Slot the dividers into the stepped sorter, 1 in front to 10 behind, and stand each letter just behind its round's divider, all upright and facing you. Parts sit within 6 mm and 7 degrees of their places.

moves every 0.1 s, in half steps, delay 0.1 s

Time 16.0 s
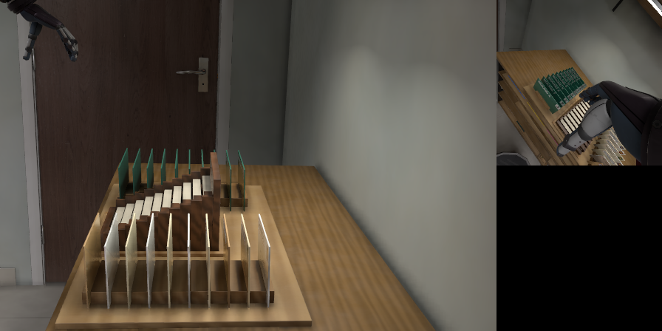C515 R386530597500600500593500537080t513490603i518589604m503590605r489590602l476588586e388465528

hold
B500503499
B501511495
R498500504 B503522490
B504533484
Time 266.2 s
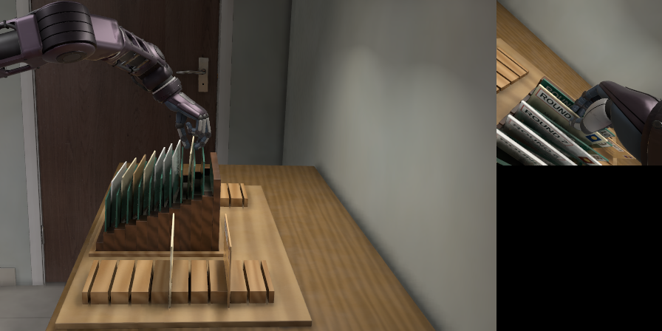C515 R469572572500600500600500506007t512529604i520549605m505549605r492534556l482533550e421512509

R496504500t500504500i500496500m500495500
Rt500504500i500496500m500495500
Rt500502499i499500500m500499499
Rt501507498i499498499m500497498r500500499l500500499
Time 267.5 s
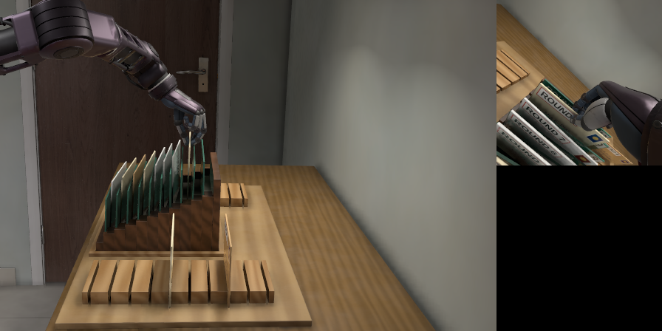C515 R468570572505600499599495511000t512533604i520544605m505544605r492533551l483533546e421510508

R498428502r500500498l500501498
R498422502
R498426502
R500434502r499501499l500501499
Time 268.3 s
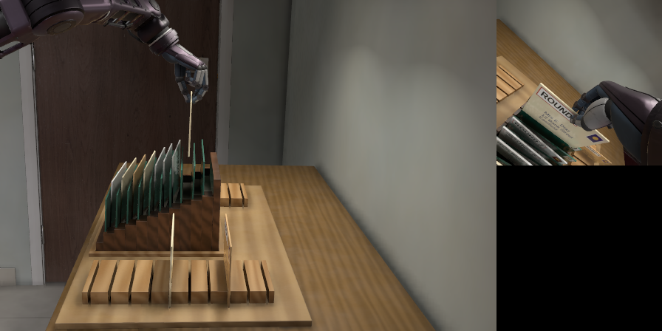C515 R469547572504600499599496510000t512533604i520544605m505544605r491534548l482535543e416500507

hold
hold
R492504500502500498500
R488510501504498496500
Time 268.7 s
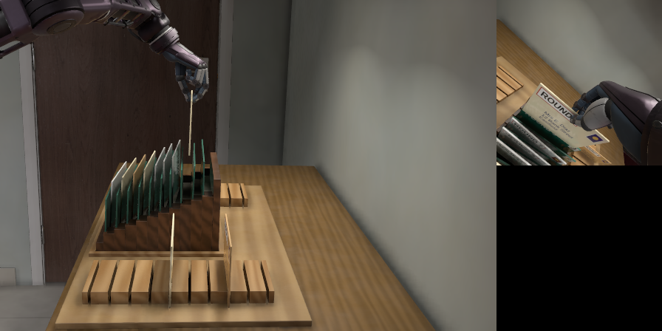C515 R469546572505600499599496510000t512533604i520544605m505544605r492535547l482535543e416500507

R490514500
R496520500500502500500
R498536502
R500552504500504502500
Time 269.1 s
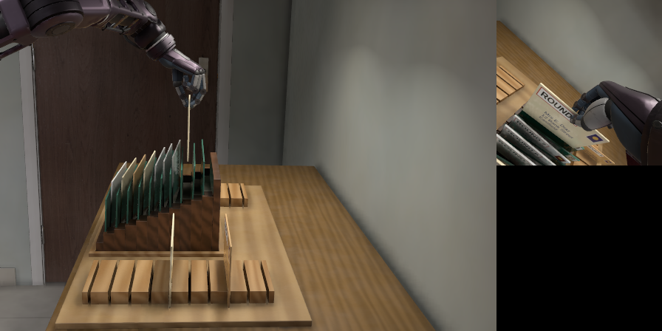C515 R468550572506600500599494510000t512533604i520544605m505544605r492535547l482535543e417501506

R500566502500506502500e510522510
R500572502500506504500
R500570502498504502500
R500560500498504502500
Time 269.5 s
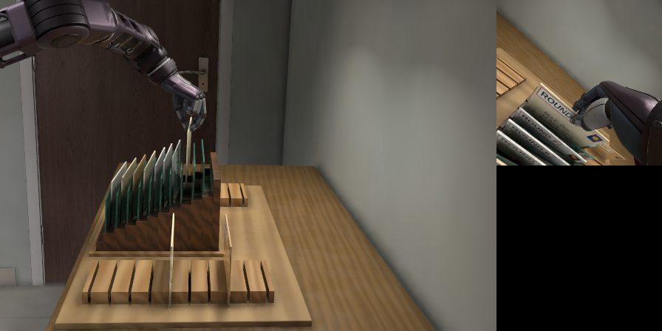C515 R468564572504600500600496507000t512533604i520544605m505544605r492535547l482535543e419505508

R498542500500504502500
R498526502
R498512502
hold
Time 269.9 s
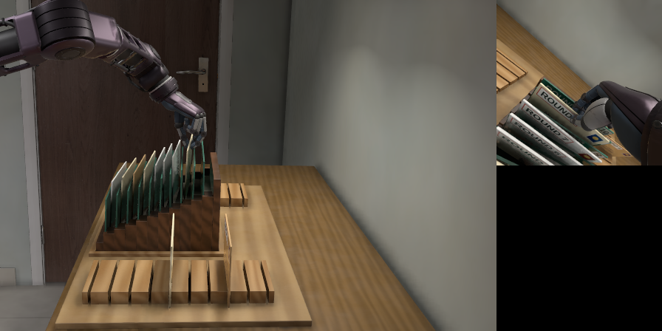C515 R468572572503600500600497505000t512533604i520544605m505544605r492535547l482535543e421510509

hold
hold
R498500502500502502500
R500502502
R500504502
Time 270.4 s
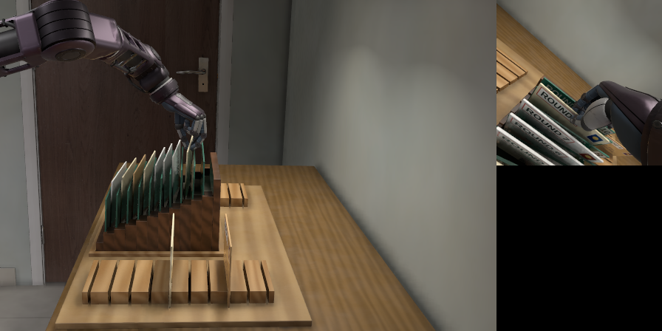C515 R469573572502600500600498504000t512533604i520544605m505544605r492535547l482535543e421511509

R498504502t501509497i499496499m500495498r500501500
Rt500503499i500499499m500498499
Rt500499500i500501500m500501500r500499500
Rt500497500i500503500m500503500r500499500
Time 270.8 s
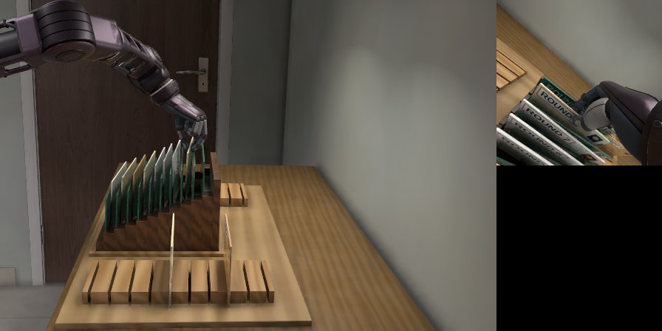C515 R469573572502600500600498504000t512532604i520545605m505545606r492536547l482535543e421511509

Rt500496500i500504500m500504500
hold
Rt500499500m500503500r500500502l500500501
Rr500499503l500500502
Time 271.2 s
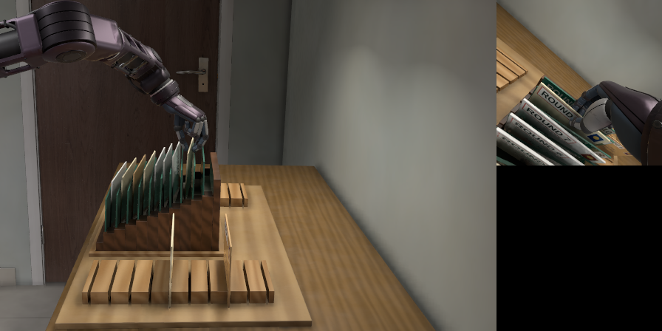C515 R469574572502600500600498504007t512529604i520549605m505548605r492535547l482535543e421512509

Ri500501500l500500502
hold
Rr500500501l500500501
R498500500
Rl500499501
Rr500500501
R498498502
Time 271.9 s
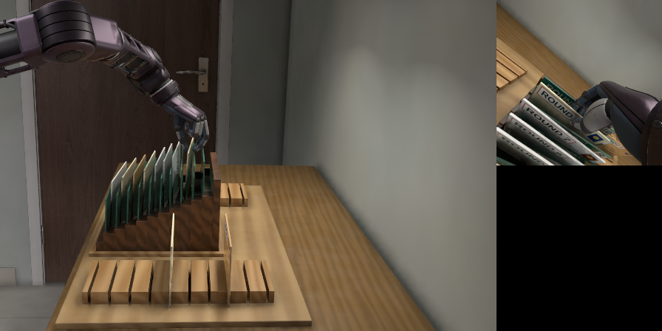C515 R469574572502600500600498504008t512529604i520550605m505550605r492534551l482535545e421512509

R498492502
R498482502l501500501
R498470500r500500502l501499502
R498460496r500500503l501499502
R505448480l500499502
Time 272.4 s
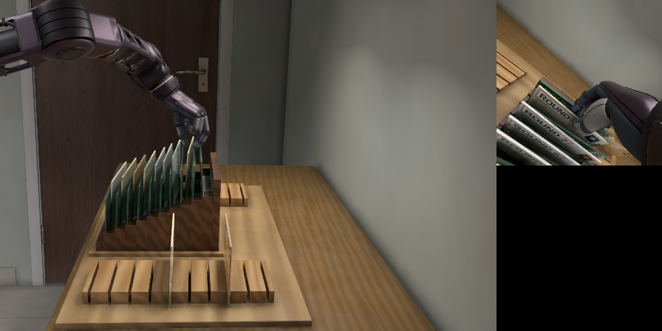C515 R469570572502600500600498504008t512529604i520550605m505550605r492534552l482533547e421510509

R514442457t500498500i500502500m500502500r500500502
R523454431l500500501
R528476413t500498500r500500501l500500501
R532498402
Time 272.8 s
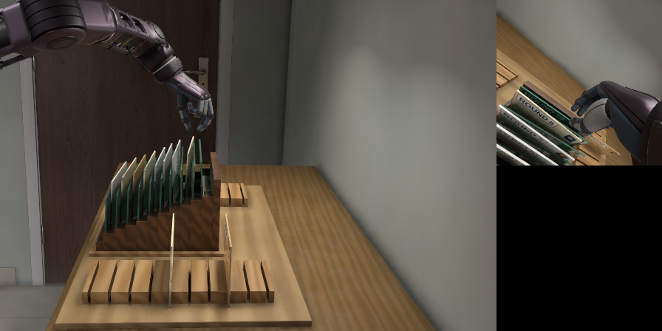C515 R471561566502600500600498504009t512528604i520551605m505551605r492534555l482532549e419506502

R534514400l500500501
R532524404
R532528406
R532534406e488522447
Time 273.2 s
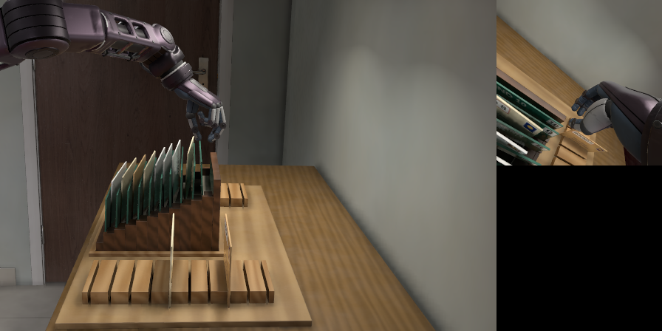C515 R479562543502600500600498504012t512527604i520552605m505552606r492534555l482533550e417509486

R530538407
R528544409500498500500
R528548413500496502500
R528556419498494502500
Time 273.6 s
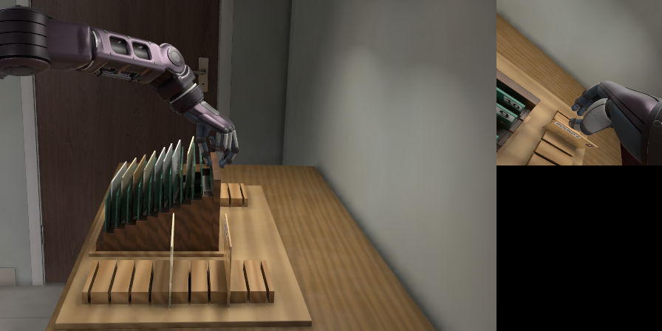C515 R486570524501600500600499504012t512527604i520552605m505552606r492534555l482533550e414515475

R525562425498494500500
R518564445500494500500
R510560463500496500500
R505546484
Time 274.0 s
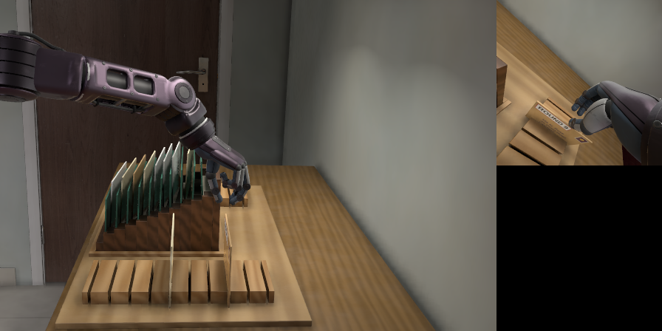C515 R491583508500600500600500509012t512527604i520552605m505552606r492534555l482533550e413524469

R500530496
hold
R496502504
hold
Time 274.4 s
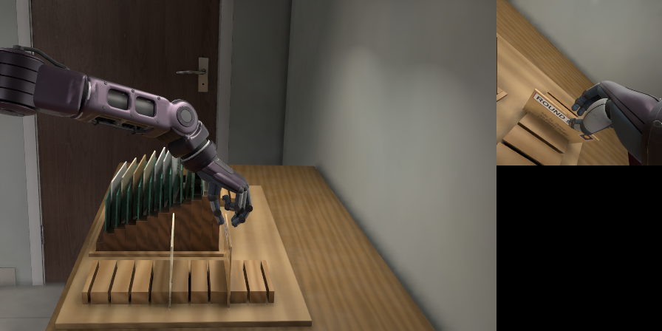C515 R492590506500600500600500510012t512527604i520552605m505552606r492534555l482533550e413528469

R498498502
hold
R498502502
R498506504
R498514504
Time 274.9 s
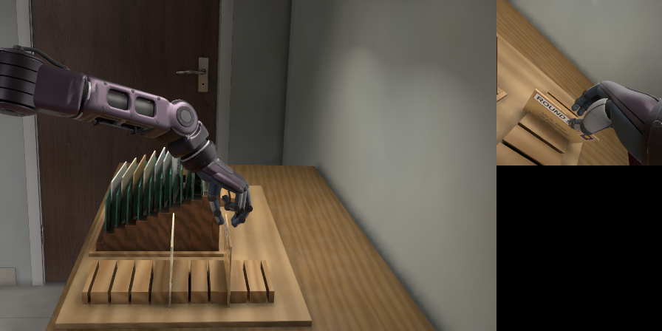C515 R492590506500600500600500509012t512527604i520552605m505552606r492534555l482533550e413528469

R498524502
R498524502t500505500i500496500m500494500
R498518502
R498508502t500505500i500495500m500494500
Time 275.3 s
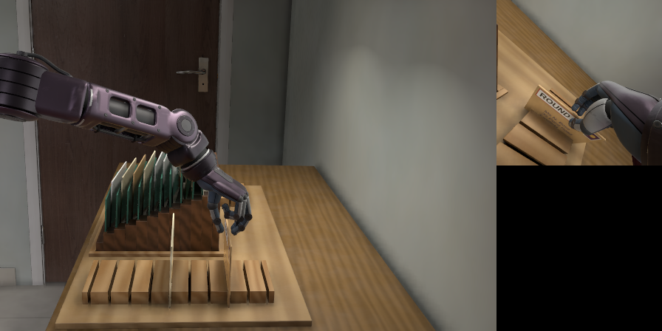C515 R492595506500600500600500509010t512528604i520551605m505551606r492534555l482533550e414530470

Rt500505500i500495500m500494499
Rt500505500i500495500
Rt501500500i499495500m500499500
Rt501506498i499499499m499497498
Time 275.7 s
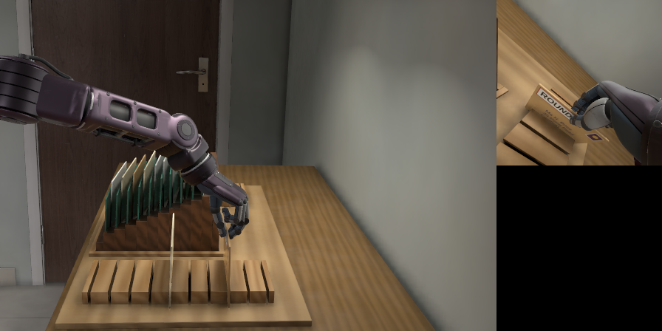C515 R492596506500600500600500509000t512532605i521545606m506545606r492534555l482533550e414531470

Rt501511496i498497498m499495497r500500498l500501498
R498494502t501515494i499496497m499494496l501500498
R498482502r500500497l501500498
R498460504i499495498m500493497l501500498
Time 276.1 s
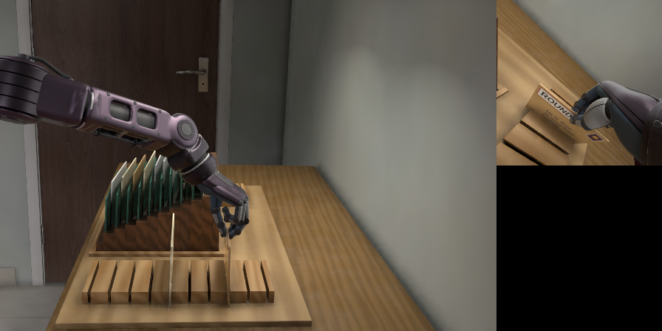C515 R492596506500600500600500509000t512533605i520545605m505545605r492534554l482533549e414530470

R498436506m500492497r500500498
R501416520i498494498r500500498l500500498
R504406542498500498500e503450522
R507404562498498496500r500500498l500500498e510450536
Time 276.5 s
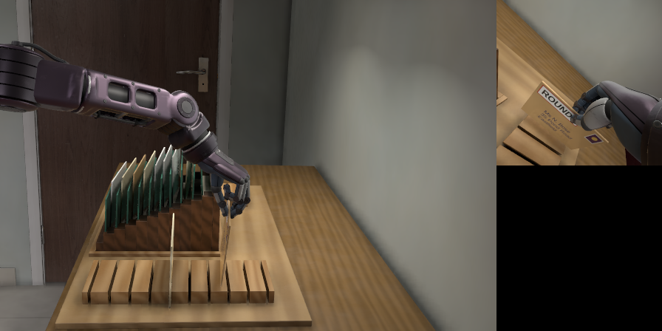C515 R492584508500600500600500509000t512534604i520545605m506544606r492533551l483533547e413525470

R507404572498498494500e510452542
R501410576r500500498l500501498e510456546
R496412582500500496500
R488418585
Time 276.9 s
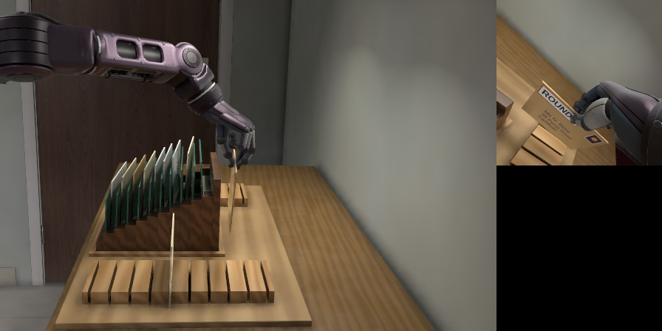C515 R494565521503600499599497510000t512534604i519545605m506544606r492533549l482533545e415515478

R482418587r500501499l500501499
R474424585
R466426588
R460434590
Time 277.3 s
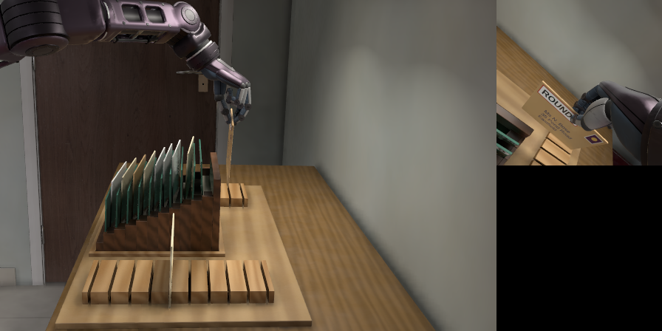C515 R492550536504600499599496510000t512534604i519545605m506544606r492534548l482534543e416506489

R454442592r499501499
R450458594
R446476599
R448504590e493480556
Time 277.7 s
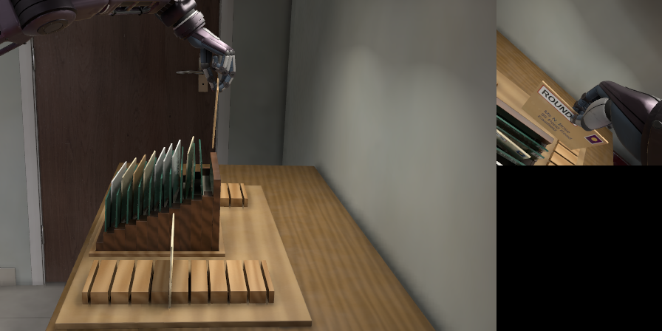C515 R482536557504600499599496510000t512534604i519545605m506544606r491535547l482535543e415499501

R457530574
R472542547
R485538523
R494524506
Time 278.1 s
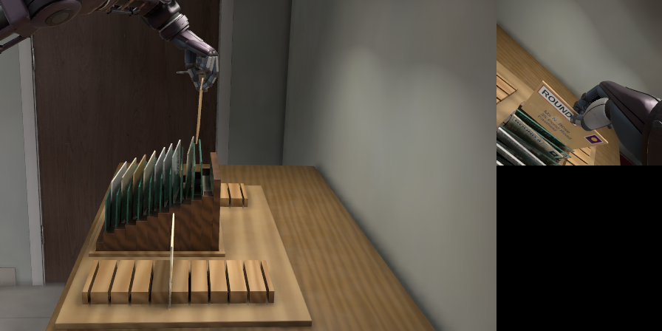C515 R474540571504600498599496510000t512534604i519545605m506544606r491535547l482535543e415497511

R498510500
hold
hold
Rt500512496i499495498m499492496r500501500
R496500502500498498500
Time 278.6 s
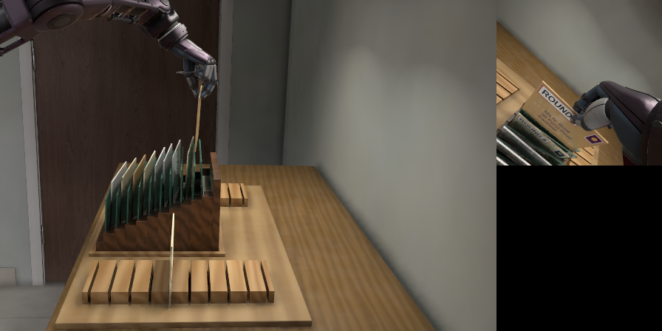C515 R473544573504600499599496510000t512534604i519545605m506544606r491535547l482535543e415498511

R494504500498494494500
R490508500498492490500
R492512500498494492500
R496518500
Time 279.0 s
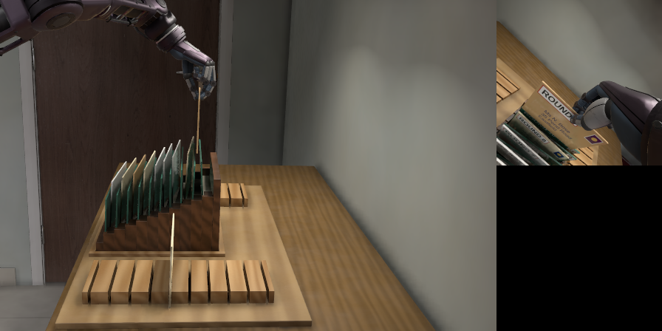C515 R473545573508600498599493514000t512533605i519545605m506544606r491536547l482535543e415498509

R500534502500502500500
R502552502500504502500
R502568502500506504500
R502572502500506504500
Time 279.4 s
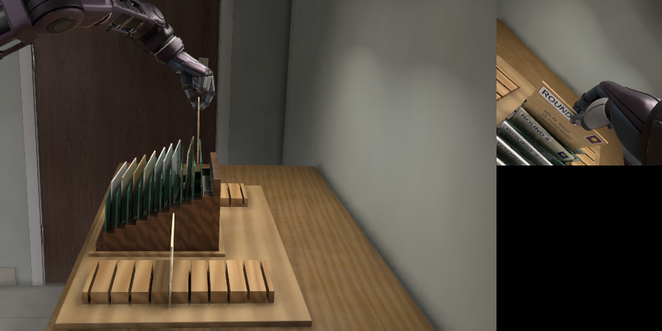C515 R473552573509600498599492513000t512533605i519545605m506544606r491536547l482535543e417501509

R500570502500506502500
R500562502500504502500
R500544502500504502500
R500526502
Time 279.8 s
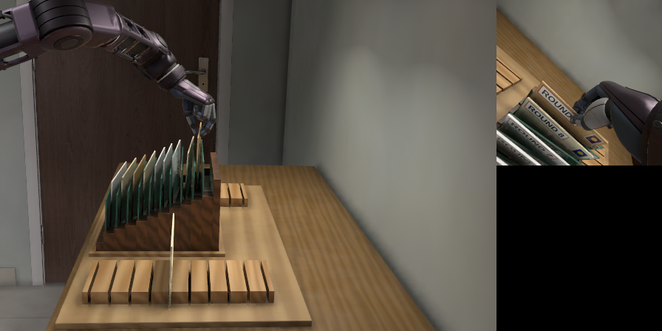C515 R473565573507600498599494510000t512533605i519545605m506544606r491536547l482535543e420507511

R498510502
hold
hold
R500500500498502502500
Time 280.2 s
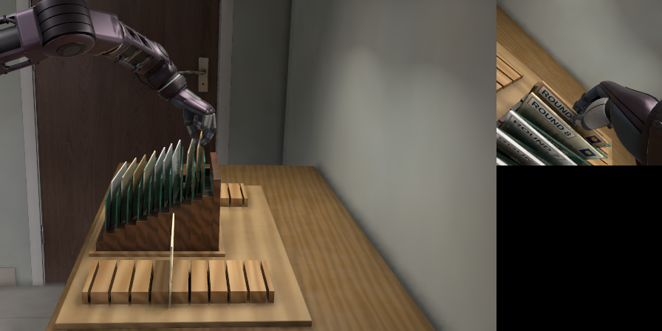C515 R474570573506600497599495508000t512533605i519545605m506544606r491536547l482535543e421509512

R502502500498502504500i500496498m498492495
R502504502
R500504502t500510496i500497499m499493496
Rt500503499i499499500m500498499
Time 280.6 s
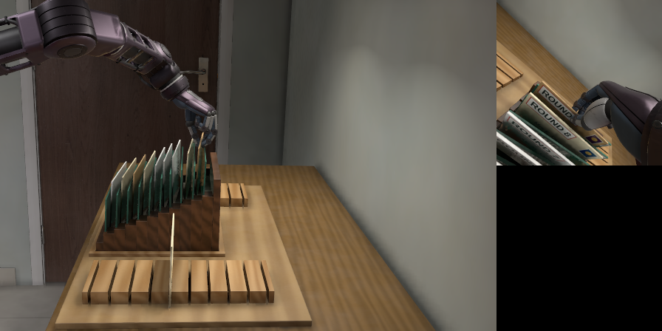C515 R474571573504600497600497508000t512533605i520545605m505544605r491536547l482535543e421510512

Rt500499500i499501500m501501500
Rt500497500i500503500m500503500
Rt500496500i500504500m501504500
Ri500504500
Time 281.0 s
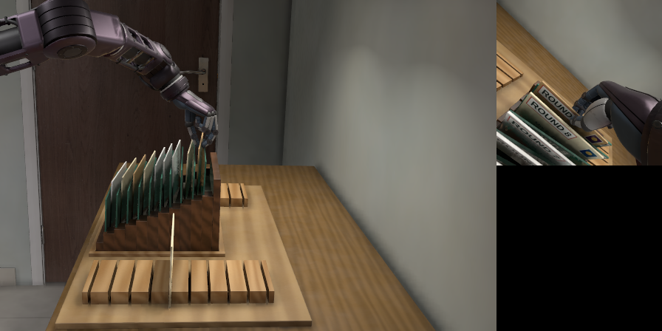C515 R474571573504600497600497508003t512531605i520547605m506546605r491536547l482535543e421510512

Ri500501500m500504500r500500501l500500501
Rr500499504l501498502
Ri500500501m499501500r500499503l500498504
Rm499500500r500499505l500499503
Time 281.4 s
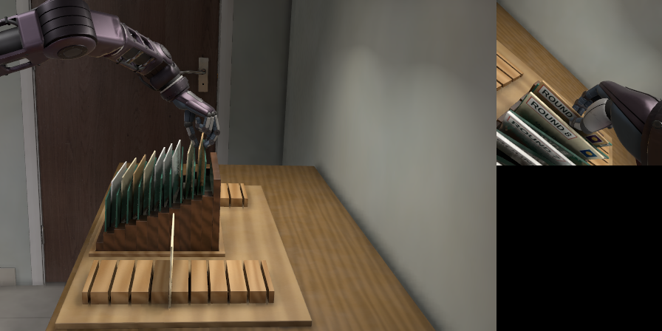C515 R474571573504600497600497508008t512529605i520549605m506550605r491535550l482534544e421510512

Ri500501500r500499504l500500502
Rr500499504
Rr500500502l500500501
Rr500500502l500500501
Rr500500501l500500501
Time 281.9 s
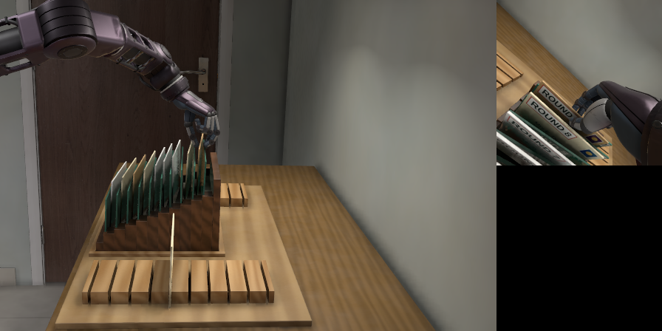C515 R474571573504600497600497508009t512529605i520550605m506550605r492534554l482533547e421510512

R498492500l501500501
R498482500l501500501
R496470502l500500501
R496460498l500500501
R495448478l500500501
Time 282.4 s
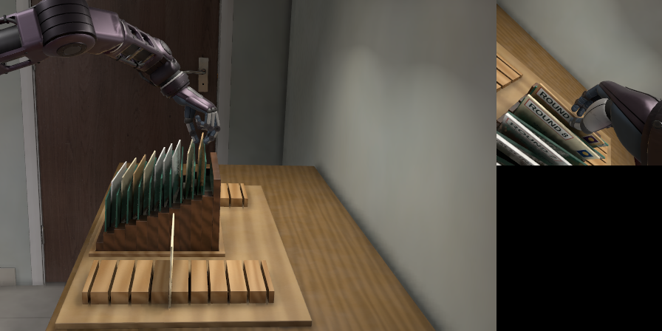C515 R474568573504600497600497508009t512529605i520550605m506550605r492534556l482533549e420509512

R492444454t500498500i500502500m500502500
R489456426502500502500
R488476406502498504500
R487500398502498504500e478492405
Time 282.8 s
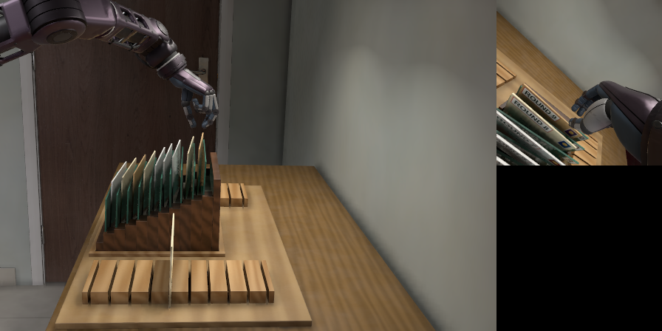C515 R473559566504600497600496508010t512528605i520551605m506551605r492534556l482533550e418503503

R487516398502498504500
R488526400502498504500
R488532400
R488538402500500502500
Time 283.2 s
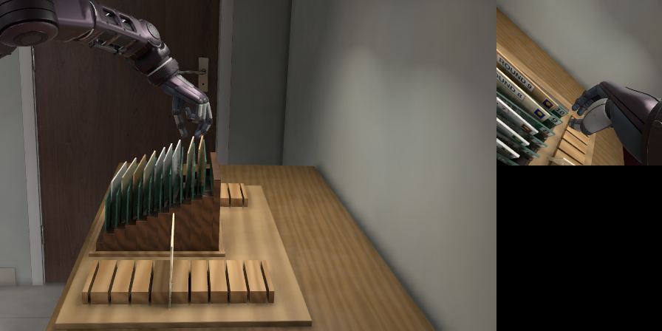C515 R471560545501600499600499509013t512527605i520552605m506552605r492534556l482533550e413504483

R488542406
R490546408
R490550410e465532436
R490560414e465538440
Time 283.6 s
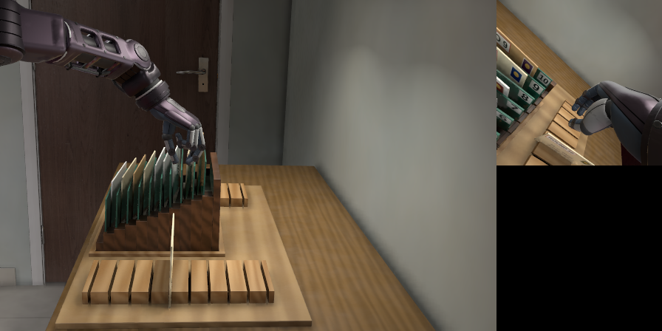C515 R469569522500600500600500509013t512527605i520552605m506552605r492534556l482533550e407510466

R491564424e470554445
R493564442e478554459
R496560462
R497546482
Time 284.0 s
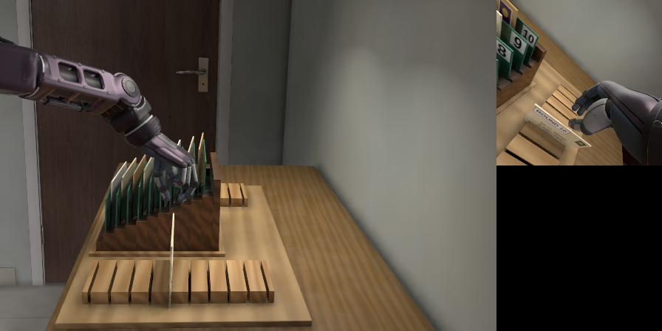C515 R468580508500600500600500509013t512527605i520552605m506552605r492534556l482533550e401520455

R498530496
R498514502
hold
hold
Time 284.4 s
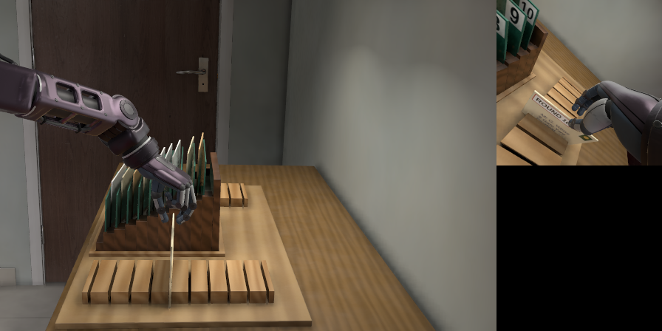C515 R467589504500600500600500509013t512527605i520552605m506552605r492534556l482533550e400524454

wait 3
R500498502
hold
hold
R498498502
hold
hold
R498506502
